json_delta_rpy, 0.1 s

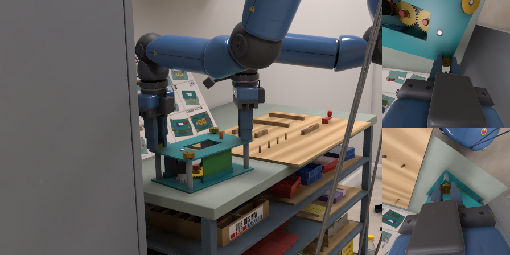R 379 -92 95, 0 0 -100, -56 83 0, 23. L 534 72 95, 0 0 -100, 11 99 0, 22. Base. Camera -204 1116 451, 51 -83 -24, -86 -51 -4

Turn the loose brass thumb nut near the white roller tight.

{"right": {"grip": 0.35}, "left": {"grip": 0.40}}
